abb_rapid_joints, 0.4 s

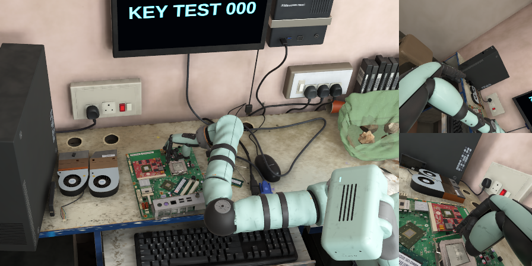R joints 112 20 102 115 14 -119 -21, 563 -544 34, 45 12 -88, 75 -59 30, 0, tips 18 37 67, 15 39 104, 5 37 62. L joints 49 80 7 143 81 -34 145, 485 104 238, -2 -99 17, -97 6 25, 81, tips 13 10 103, 18 -89 104, 3 -89 105. Torso joints 27. Camera 787 639 1227, -19 -72 -67, -98 19 7
T_ROB_R: MoveAbsJ [112.0,20.4,101.5,115.2,13.6,-119.4,-21.1], vmax, fine, tool0;
T_ROB_R: g_MoveTo 0.0;
T_ROB_R: Set_thumb [17.6,37.1,67.3];
T_ROB_R: Set_index [14.8,39.5,104.3];
T_ROB_R: Set_middle [4.8,36.9,62.1];
T_ROB_L: MoveAbsJ [48.6,79.7,7.3,143.0,80.7,-33.9,145.5], vmax, fine, tool0;
T_ROB_L: g_MoveTo 80.6;
T_ROB_L: Set_thumb [12.7,10.3,103.3];
T_ROB_L: Set_index [17.8,-89.0,104.3];
T_ROB_L: Set_middle [3.4,-89.5,105.3];
Set_torso [26.7];

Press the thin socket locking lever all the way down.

T_ROB_R: MoveAbsJ [110.5,20.5,102.8,114.4,14.8,-118.4,-22.0], vmax, fine, tool0;
T_ROB_R: Set_thumb [18.1,37.7,67.8];
T_ROB_R: Set_index [14.8,40.6,104.3];
T_ROB_R: Set_middle [4.8,36.9,62.0];
T_ROB_L: MoveAbsJ [48.7,79.7,7.2,143.0,80.7,-33.9,145.5], vmax, fine, tool0;
